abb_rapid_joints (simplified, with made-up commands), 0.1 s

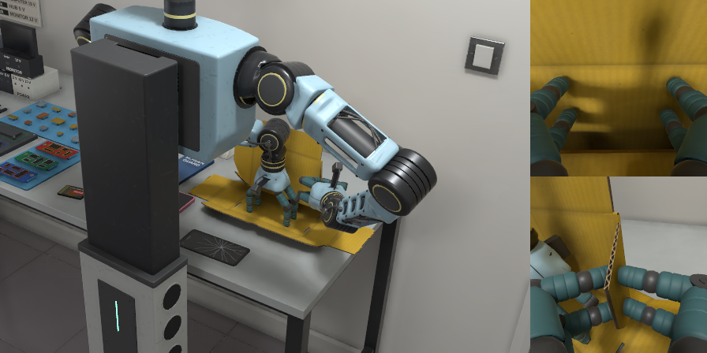R joints -14 72 -49 117 -124 -27 -97, 356 -173 112, 70 68 -23, 65 -74 -19, 0, tips 19 -7 107, 19 6 106, -19 10 110, -19 -4 109. L joints 29 2 -75 88 -155 93 167, 316 -70 17, 6 1 -100, -4 100 1, 92, tips 19 54 131, 19 -55 131, -19 -53 131, -19 53 131. Torso joints 791. Base. Camera -972 -872 986, 73 47 -50, 56 -83 5
T_ROB_R: MoveAbsJ [-14.1,72.4,-48.9,116.7,-123.6,-27.5,-97.2], v10, fine, tool0;
T_ROB_R: g_MoveTo 0.0;
T_ROB_R: Set_thumb [18.5,-7.0,107.1];
T_ROB_R: Set_index [18.6,6.0,105.7];
T_ROB_R: Set_middle [-18.6,9.8,110.1];
T_ROB_R: Set_ring [-18.6,-3.7,108.6];
T_ROB_L: MoveAbsJ [28.8,2.4,-74.7,88.1,-155.0,93.0,166.5], v10, fine, tool0;
T_ROB_L: g_MoveTo 92.4;
T_ROB_L: Set_thumb [18.7,53.6,131.2];
T_ROB_L: Set_index [18.6,-55.0,130.6];
T_ROB_L: Set_middle [-18.6,-52.9,131.0];
T_ROB_L: Set_ring [-18.6,52.9,131.5];
Set_torso [791.2];
Set_base [0.0,0.0,0.0];

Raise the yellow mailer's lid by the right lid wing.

T_ROB_R: MoveAbsJ [-10.4,73.9,-47.8,119.1,-120.5,-18.9,-92.4], v150, fine, tool0;
T_ROB_R: Set_thumb [18.6,7.9,95.7];
T_ROB_R: Set_index [18.6,-11.9,88.6];
T_ROB_R: Set_middle [-18.6,-12.4,86.8];
T_ROB_R: Set_ring [-18.6,11.9,87.7];
T_ROB_L: MoveAbsJ [28.5,2.7,-75.3,87.4,-156.0,91.6,166.8], v40, fine, tool0;
T_ROB_L: g_MoveTo 93.9;
T_ROB_L: Set_thumb [18.4,51.6,132.1];
T_ROB_L: Set_index [18.6,-58.0,130.8];
T_ROB_L: Set_middle [-18.6,-53.3,130.9];
T_ROB_L: Set_ring [-18.6,53.3,131.4];
Set_torso [789.8];
Set_base [0.0,0.1,0.0];
